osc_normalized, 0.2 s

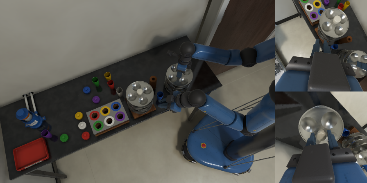R 500 152 178, 0 0 -100, -44 90 0, 42. L 425 404 246, 57 31 -76, 51 -86 4, 14. Base. Camera 212 750 1234, 32 -28 -90, -70 -71 -3

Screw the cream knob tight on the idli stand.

[0.001, 0.000, -0.003, 0.000, 0.000, 0.000, 0.95, 0.000, 0.000, 0.000, 0.000, 0.000, 0.000, 0.70, 0.000, 0.000, 0.000]
